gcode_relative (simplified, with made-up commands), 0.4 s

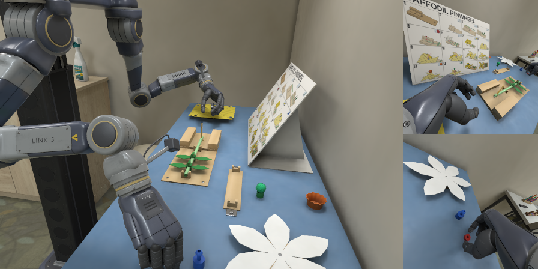R 413 -429 795, 0 0 -100, 78 -62 0, 12, tips 15 27 124, 15 66 126, 6 43 74, -10 40 66, -22 39 60. L 391 252 855, -21 -76 -62, -97 26 0, 26, tips 15 -26 125, 24 -68 125, 6 -67 125, -10 -41 66, -21 -39 60. Base. Camera 524 -747 1182, -14 91 -39, 99 17 3

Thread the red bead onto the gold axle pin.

T1 G91 G1 X0.0 Y0.0 Z0.0 A0.0 B0.0 C0.0 S2.3
T1 M100 (thumb) -0.6 6.5 0.0
T1 M100 (index) 0.6 -8.9 -0.2
T2 G91 G1 X0.0 Y0.0 Z0.0 A0.0 B0.0 C0.0 S25.2
